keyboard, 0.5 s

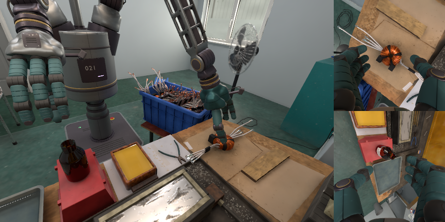R -322 253 375, 25 83 -50, 43 -56 -71, 114, tips 0 -72 232, 37 70 234, 0 70 234, -37 70 234. L 316 436 608, 47 88 -8, -36 11 -92, 148, tips 0 89 232, 37 -87 235, 0 -87 235, -37 -87 235. Camera 558, 3 51 86, 100 -6 0

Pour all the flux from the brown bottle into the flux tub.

R> d4 f21 w10 k1 e16 l13
